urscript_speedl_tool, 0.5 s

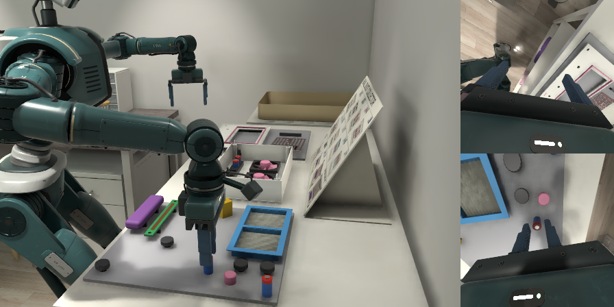R -47 413 674, 0 100 0, -14 0 -99, 29. L -159 329 1576, 0 100 -1, 100 0 10, 110. Base. Camera 462, -1 32 95, 100 2 0

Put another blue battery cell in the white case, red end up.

speedl(in_tool([0.000, 0.000, 0.014, -0.01, 0.01, 0.00]), a=5) # right
rq_move(254) # right
speedl(in_tool([0.000, 0.000, 0.000, 0.00, 0.00, 0.00]), a=5) # left
rq_move(0) # left
set_base([0.000, 0.000, 0.000])
